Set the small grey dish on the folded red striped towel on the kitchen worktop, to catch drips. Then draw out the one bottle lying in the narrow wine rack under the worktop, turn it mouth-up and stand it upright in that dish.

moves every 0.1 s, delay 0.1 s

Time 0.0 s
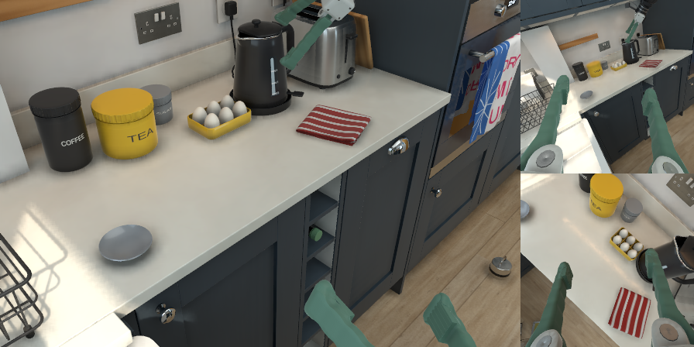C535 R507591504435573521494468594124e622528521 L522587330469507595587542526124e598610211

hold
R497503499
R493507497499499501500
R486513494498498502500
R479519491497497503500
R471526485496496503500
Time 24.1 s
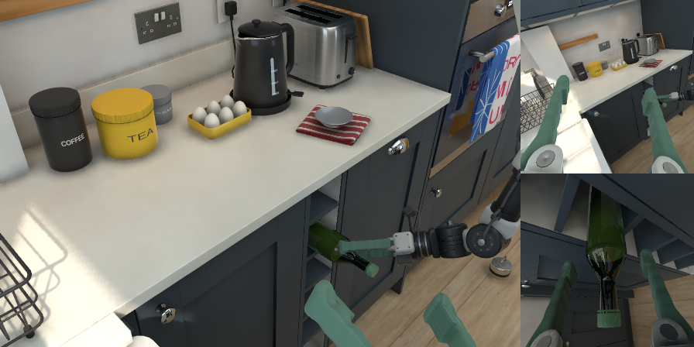C535 R547723487406532514535584541109e641625469 L522587330469507595587542526124e598610211

R482500516480493509500
R481501514483494508500
R481502510487496506500
R483502505491498504500
R487501503
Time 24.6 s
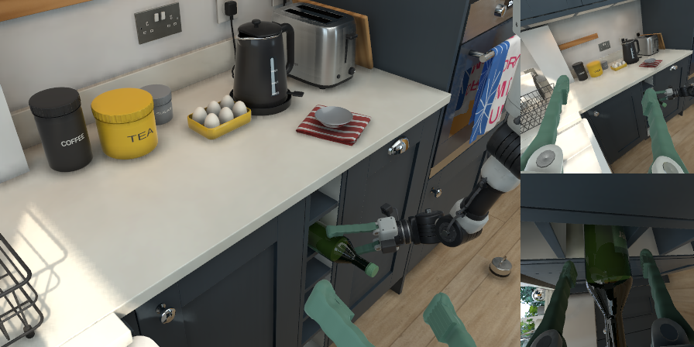C535 R538724493402522500521595521109e624632463 L522587330469507595587542526124e598610211

R493502501499500500500
R498501501
hold
hold
R500500500500500500460
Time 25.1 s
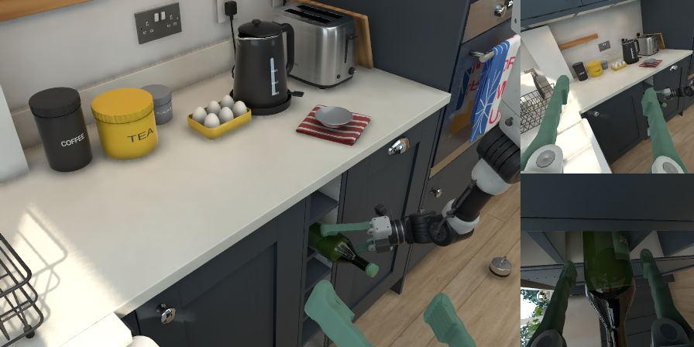C535 R536724493402522499521596520109e621633463 L522587330469507595587542526124e598610211

R500500500500500500460
R500500500500500500460
R500500500500500500460
R500500500500500500460
R500500500500500500468
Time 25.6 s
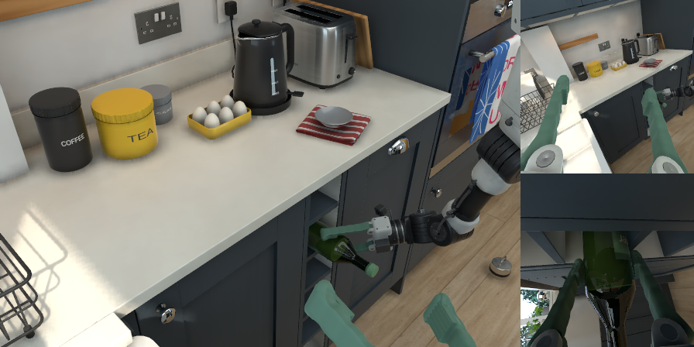C535 R537724493402522499521596520073e621633463 L522587330469507595587542526124e598610211

hold
hold
hold
R501497499
R503493496
R509490491
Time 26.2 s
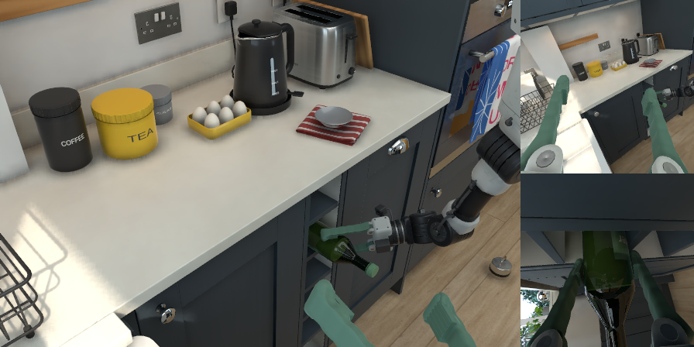C535 R537724492403523500522596520073e624632464 L522587331469507595587542526124e598610211

R516489484
R523489478
R528490472
R534493466
R537495463
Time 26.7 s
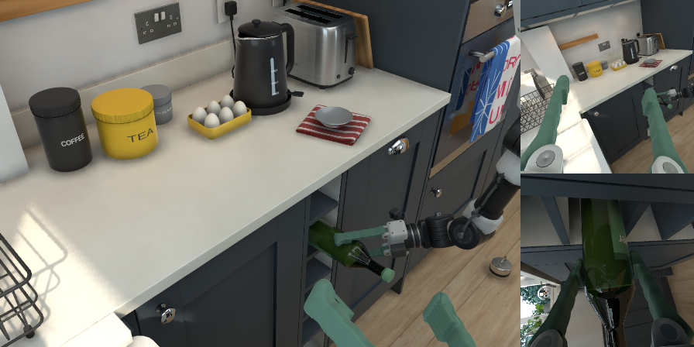C535 R548721482403523500523595519072e640627466 L522587330469507595587542526124e598610211

R538491464500498501500
R536482468498497500500
R530472478494495497500e525470533
R524463488491494495500e517459551
R518458495490492494500
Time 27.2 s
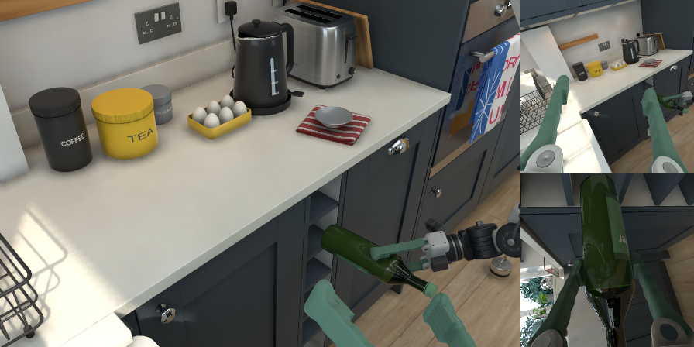C535 R566713466404528494527595513072e655613477 L522587330469507595587542526124e598610211

R516455496488492493500
R512451498488492492500
R510450498488493491500
R506451500488493492500
R504453501488494492500
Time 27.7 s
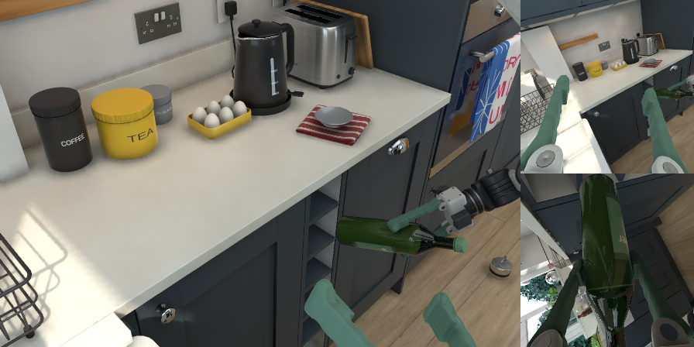C535 R574689464414543474546589495072e649580507 L522587330469507595587542526124e598610211

R502455502488495492500
R500458502490496492500
R500461502491497492500
R498462503491498493500
R497464503491498493500
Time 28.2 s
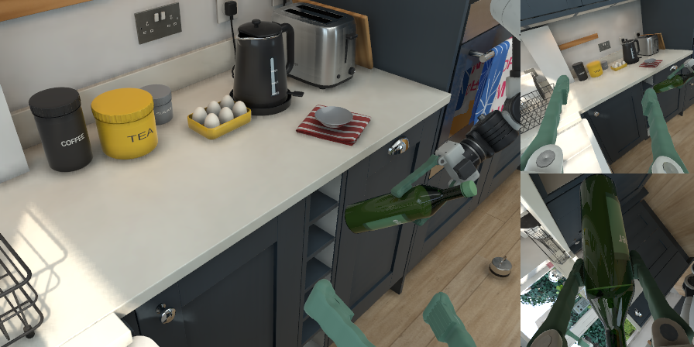C535 R575666466427553457564574481072e621555522 L522587330469507595587542526124e598610211

R495465503492498493500e435473504
R494463505492499492500e441470498
R492458509492500491500e447463494
R492456511491501490500e454457490
R488453515490502490500e465451486
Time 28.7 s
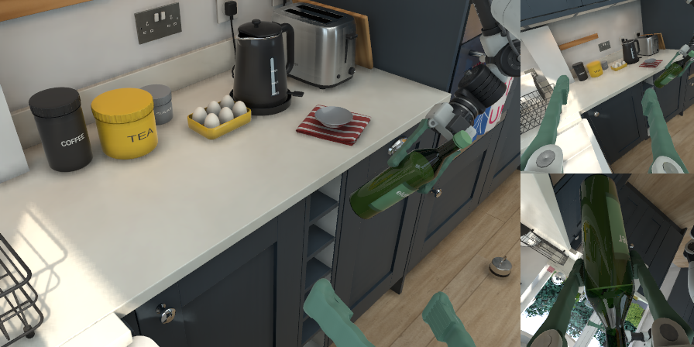C535 R572648469437558448577557472072e587535519 L522587331469507595587542526124e599610211

R485450518490503489500e476443482
R483451521492505489500e482441480
R483455524493508489500
R481457528492510489500
R479461532493511490500
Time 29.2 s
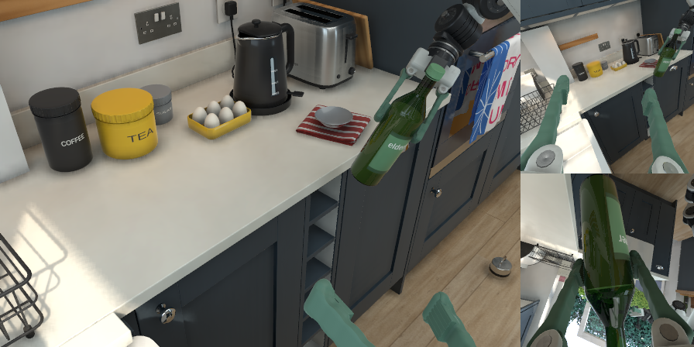C535 R564624479447563443584531456072e575507508 L522587330469507595587542526124e599610211

R477464537494513491500
R478469540495515492500
R480475541495515493500e521478495
R481480542496516494500e535479500
R482484544497517496500e539484503
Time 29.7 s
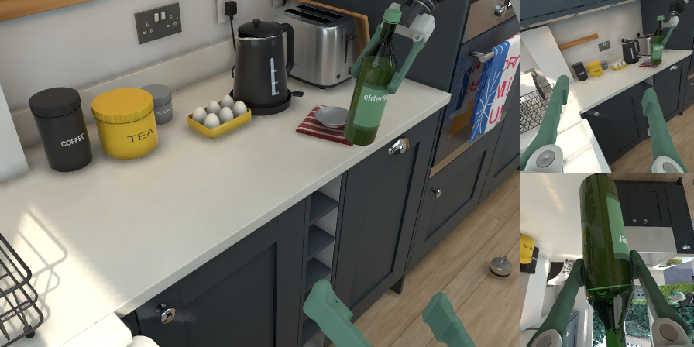C535 R552608500446567449575510434072e582494503 L522587330469507595587541526124e599610211

R482488548498518497500e538491506
R484496550498519497500e529502508
R485500551498519498500
R488506548498518498500
R490509544499516499500
